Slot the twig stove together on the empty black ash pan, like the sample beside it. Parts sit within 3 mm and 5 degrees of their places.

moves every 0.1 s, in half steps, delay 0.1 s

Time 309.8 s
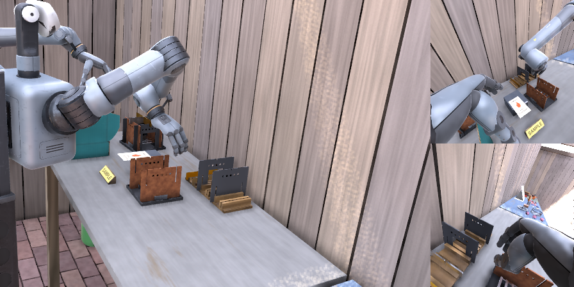C519 R487639639532594509558488419015t517531623i525563625m506562624r486563621e475550587 L399601688519589457406504467096t517513622i529394623m506393625r482393621e281572677

R608494486489500521500
R610496484489502521500
R610498484488502519500
R604498487488500519500
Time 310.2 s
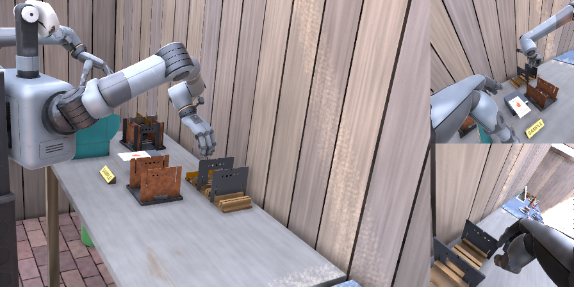C519 R511638635517599501559491420015t517531623i525563625m506562624r486563621e480553578 L399601688519589457406504467096t517513622i529394623m506393625r482393621e281572677

R593498489489500518500
R573500491492500512500
R546500494495500507500
R521500497497500503500
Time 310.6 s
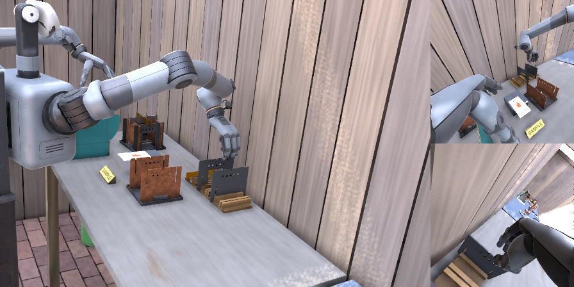C519 R529638632504600494560493420015t517531623i525563625m506562624r486563621e483558578 L399601688519589457406504467096t517513622i529394623m506393625r482393621e281572677

R506498500
hold
hold
hold
